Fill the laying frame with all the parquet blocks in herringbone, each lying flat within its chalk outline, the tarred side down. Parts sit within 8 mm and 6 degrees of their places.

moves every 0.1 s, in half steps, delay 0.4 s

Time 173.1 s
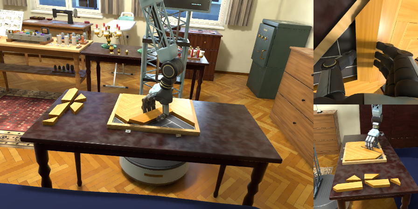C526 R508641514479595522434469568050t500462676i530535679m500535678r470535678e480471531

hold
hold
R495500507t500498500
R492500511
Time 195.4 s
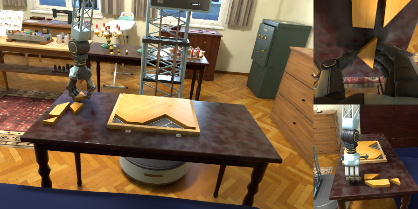C526 R404641561500600500401500512047t500464675i530534678m500534678r470534678e435460560

R553486451503556504500
R553492451501558504500
R553494453501556504500
R549494454503554504500e639538421
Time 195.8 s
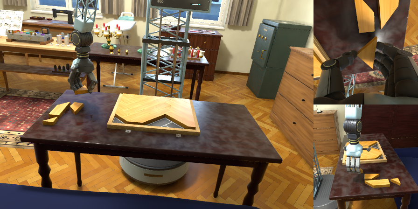C526 R410631555499600500406499533047t500464675i530534678m500534678r470534678e443452555

R549498454503554504500
R549498452502552502500
R545498454502552502500
R544500457504554501500
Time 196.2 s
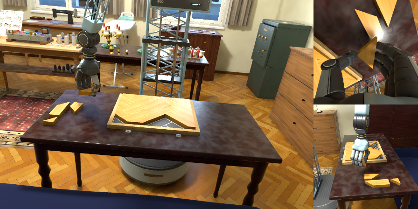C526 R421629544497600503428496569047t500464675i530534678m500534678r470534678e463451541

R547504454504554501500
R547506454502554502500e603556471
R545506454502554502500e609570474
R549506450504558499500e622588479
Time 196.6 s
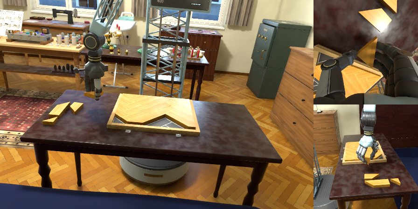C526 R431628533498600507460493591047t500464675i530534678m500534678r470534678e485456531

R554510445504562499500e627602486
R558514442504564499500
R556514443502564500500
R550514445502564498500
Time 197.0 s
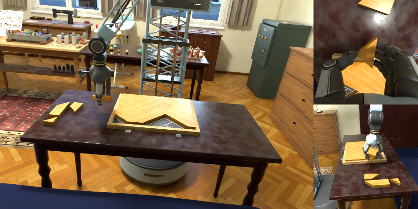C526 R443629521501599511505489599047t500464675i530534678m500534678r470534678e512468524

R550516447501558496500e549568504
R545514454502548498500
R535510468500534498500
R517504481500522498500
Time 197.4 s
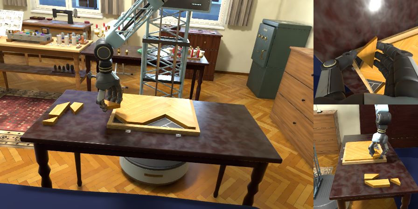C526 R453631510506599512544486589047t500464675i530534678m500534678r470534678e525476523

R505504493500510498500
hold
hold
hold
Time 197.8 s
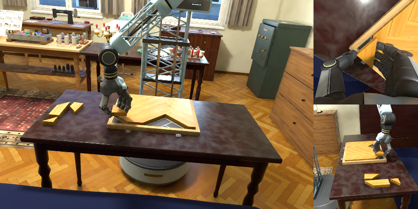C526 R462634501512599511570484570047t500464675i530534678m500534678r470534678e533483524

hold
hold
R498500502
hold
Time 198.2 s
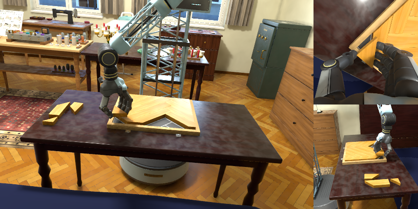C526 R463634500513599511571484568047t500464675i530534678m500534678r470534678e532484524

hold
hold
R501516504498500500500
R503532504496500503500t500507499i500496499m500496499r500496499
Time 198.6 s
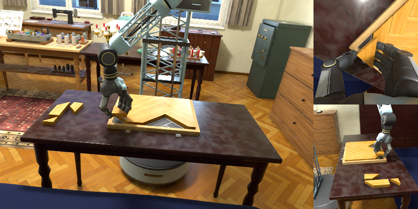C526 R462634500513599510571484568047t500464675i530534678m500534678r470534678e532484524

R501532504t500502500i500499500m500499500r500499500
R502520502t500499500i500501500m500501500r500501500
R500510502
Rt500499500i500501500m500501500r500501500
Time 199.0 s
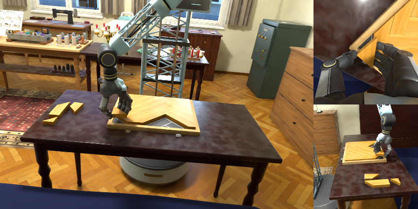C526 R462636501512599510571484568047t500464675i530534678m500534678r470534678e531484524

R498502502i500501500m500501500r500501500
Rt500497500i500503500m500503500r500503500
Ri500504500m500504500r500504500
Rm500503500
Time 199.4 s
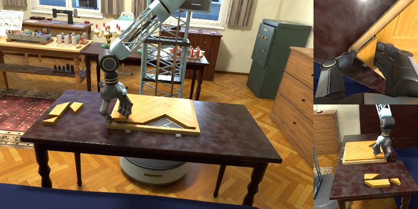C526 R463640501512599509572485568050t500462676i530535678m500535678r470535678e531487524

R500498502
R498484500t500499500
R496468503
R495460519502500498500
R496462541505500495500
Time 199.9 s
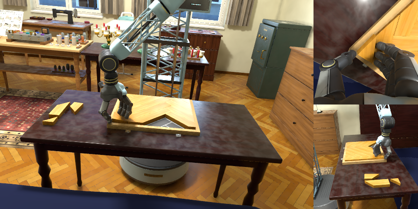C526 R463640501511599509572485568056t500460676i530539678m500539678r470539678e531487524

R495478559507498495500
R497496567507498495500e490516500
R498506549
R499504518502500498500
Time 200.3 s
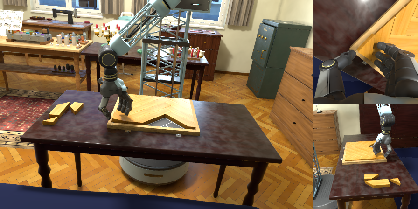C526 R462635502512599509572485568056t500459676i530539678m500539678r470539678e531482524

hold
hold
R498510500
R498518498
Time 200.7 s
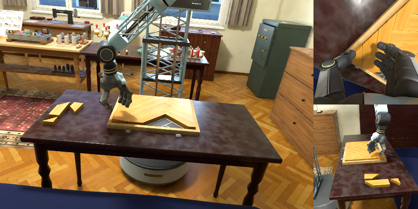C526 R461632514515598514570480568056t500459676i530539678m500539678r470539678e529480524

R498524500502500500500
R500522500
R500516502
R500508502
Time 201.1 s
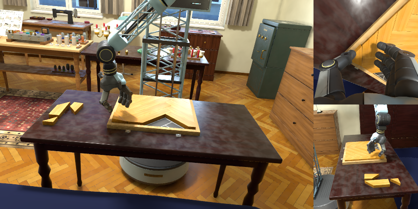C526 R461634513515598514570479568056t500459676i530539678m500539678r470539678e528482524

R507504503498500500500
R512502502
R514500502
R512500502
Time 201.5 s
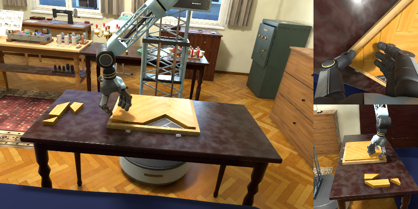C526 R461637513516598515570478568056t500459676i530539678m500539678r470539678e528484524

R509502503
hold
hold
hold
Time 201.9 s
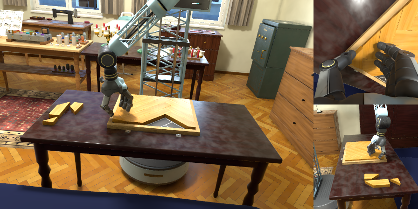C526 R463638513515598515570479568056t500459676i530539678m500539678r470539678e529484524

R485482504500488500500t500499500i500501500m500501500r500501500e504514501
R468468505498476502500e500502500
R452470504496460503500e490504500
R438482506496448503500t500499500m500501500
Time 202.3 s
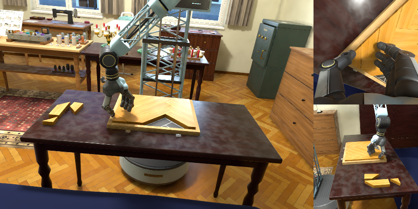C526 R464638513515598515570479568056t500459676i530539678m500539678r470539678e529484524

R430488505496440503500
R426490506494436503500
R424490508492434501500e462510500
R424492508492432501500e460512500
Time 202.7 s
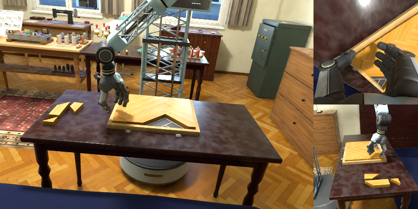C526 R454632514510598516549481585058t500458676i530540678m500539678r470540678e528481524

R424494508494432501500e454512501
R424496506494432501500e446508503
R424498508494432499500e442508505
R425500510494434499500e434510506
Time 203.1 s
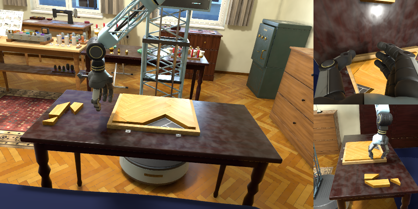C526 R438630515501599514503486599059t500458676i530540678m500540678r470540678e519480523

R425504510493434497500e429514509
R424506508493432497500
R422504508493432497500
R424508508495434495500
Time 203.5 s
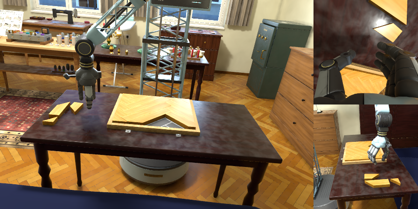C526 R421630515496599509455490589059t500458676i530540678m500540678r470540678e505478524

R424512508497434494500e423534522
R424512508497434494500e427536526
R431512509497440494500e429538527
R438512508497448496500e437538526
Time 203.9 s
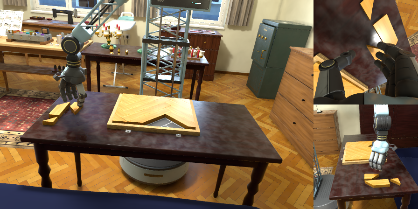C526 R407631516496600504421494561059t500458676i530540678m500540678r470540678e492477527

R452510506497462496500e459538521
R468504503498476498500
R486502504498488500500
R496502503
